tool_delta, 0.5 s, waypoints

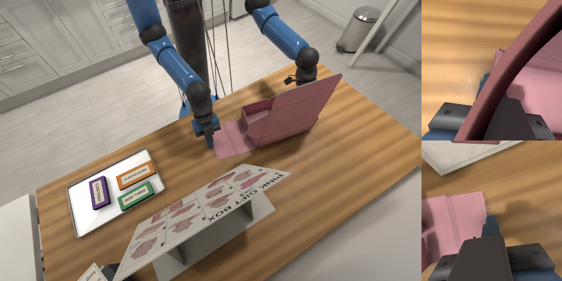R -45 676 358, 10 94 -32, -94 -1 -34, 0. L 341 668 472, 17 88 -45, -94 1 -33, 13. Base. Camera 692, -6 87 48, 100 6 0

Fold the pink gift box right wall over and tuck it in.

R506493491501500500500 L497499509500502500491 B500500501
